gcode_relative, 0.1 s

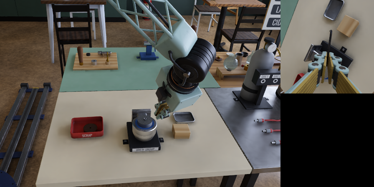R 920 -136 912, -8 49 -87, 33 -81 -49, 3. Base. Camera 727 -860 1484, 13 82 -55, 99 -12 5

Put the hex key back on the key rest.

G91 G1 X8.8 Y4.4 Z-5.7 A5.3 B1.9 C-3.0 S0.0
